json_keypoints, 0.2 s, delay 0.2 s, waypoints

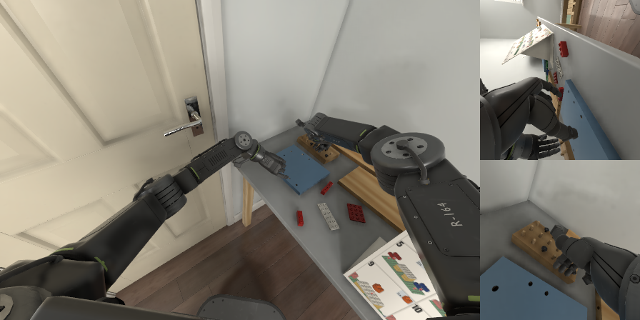R 724 -245 823, 9 8 -99, 63 -78 -1, 0, tips 62 72 57, 17 48 105, 3 48 105, -11 49 102, -16 29 51. L 581 -93 823, 47 -54 -69, 72 69 -5, 39, tips 13 -1 105, 18 -77 105, 5 -29 64, -7 -28 56, -17 -29 51. Base. Camera 134 9 1343, 68 8 -73, 12 -99 0
{"right": {"points": [712.9, -254.3, 941.6, 717.6, -236.9, 822.6, 730.2, -252.5, 822.5], "thumb": [61.6, 72.5, 57.2], "index": [17.4, 47.6, 105.1], "middle": [3.1, 48.0, 105.1], "ring": [-10.5, 48.6, 102.3], "little": [-15.9, 28.9, 50.6]}, "left": {"points": [524.3, -27.4, 906.1, 602.5, -72.1, 821.4, 559.5, -113.0, 824.1], "thumb": [12.7, -1.1, 104.7], "index": [17.6, -77.5, 105.5], "middle": [4.9, -28.8, 63.8], "ring": [-7.4, -27.5, 56.2], "little": [-16.6, -29.0, 51.2]}, "base": [0.0, 0.0, 0.000]}

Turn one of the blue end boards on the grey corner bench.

{"right": {"points": [707.9, -249.7, 901.7, 712.1, -232.6, 782.6, 724.6, -248.2, 782.5], "thumb": [61.9, 71.8, 57.6], "index": [17.8, 47.7, 105.8], "middle": [2.9, 47.9, 105.5], "ring": [-10.5, 48.5, 102.3], "little": [-15.9, 28.9, 50.5]}, "left": {"points": [525.7, -32.5, 866.7, 602.9, -77.3, 781.3, 560.3, -117.7, 784.3], "thumb": [12.6, -0.6, 104.3], "index": [17.6, -77.3, 105.5], "middle": [4.9, -28.8, 63.7], "ring": [-7.4, -27.1, 56.2], "little": [-16.2, -29.1, 51.1]}, "base": [0.3, -0.2, 0.000]}
